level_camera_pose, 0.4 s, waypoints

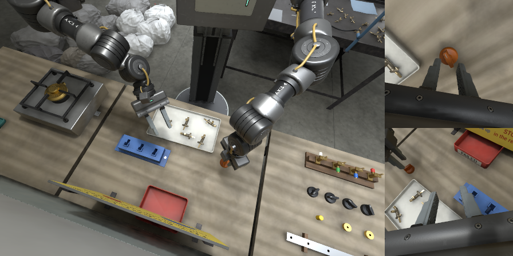R -75 572 271, 38 71 -59, -84 0 -54, 40. L 177 684 193, 0 100 0, 39 0 -92, 30. Base. Camera 1562, 5 90 43, 100 -5 0
R481643318538571441416500446040 L544671298500600500539500408030 B500500500

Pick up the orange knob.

R481643318538571441416500446039 L544677299500600500585500447030
